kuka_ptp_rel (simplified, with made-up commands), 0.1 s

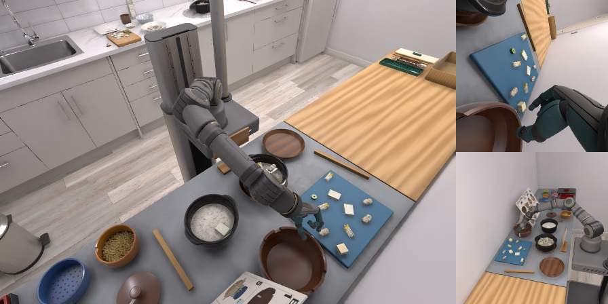R joints 50 64 58 69 -10 40 -107, 652 -76 100, 52 -11 -85, 22 98 0, 22, tips 12 15 105, 13 63 105, 5 37 62. Torso joints 568. Base. Camera 748 -408 727, -56 40 -72, 62 79 -5

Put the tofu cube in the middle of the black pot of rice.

PTP_REL {A1 -4.64, A2 1.24, A3 -2.43, A4 -3.26, A5 -0.62, A6 -2.72, A7 3.16}
GRIP(23.0)
